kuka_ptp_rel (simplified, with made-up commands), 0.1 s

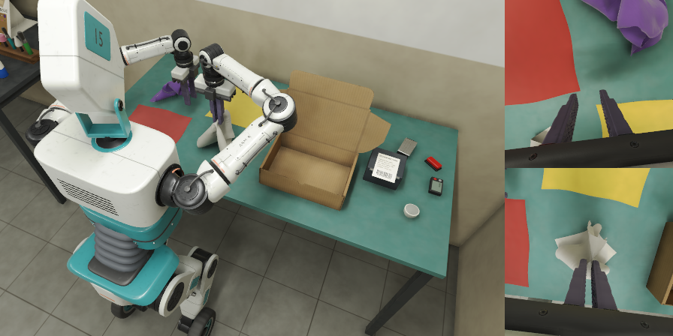R joints 112 27 -95 96 -70 93 -113, 443 -95 153, 0 0 -100, 1 -100 0, 9. L joints 95 16 -87 63 93 -96 -42, 569 101 87, 0 0 -100, 100 1 0, 39. Torso joints 259. Base. Camera -360 -579 1018, 58 25 -77, 40 -91 1

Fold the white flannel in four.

R: GRIP(5.1)
